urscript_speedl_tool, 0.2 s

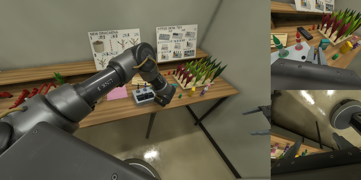R 609 497 225, -39 91 16, -37 0 -93, 110. L 236 525 513, 41 39 82, 89 0 -45, 13. Base. Head 22 47. Camera 630, 0 73 68, 100 0 0

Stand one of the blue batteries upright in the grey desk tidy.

speedl(in_tool([0.000, 0.000, 0.000, 0.00, 0.00, 0.00]), a=5) # right
rq_move(0) # right
speedl(in_tool([-0.013, 0.005, 0.009, 0.00, 0.00, 0.00]), a=5) # left
rq_move(255) # left
set_base([0.000, 0.000, 0.00])
set_head([0.00, 0.00])
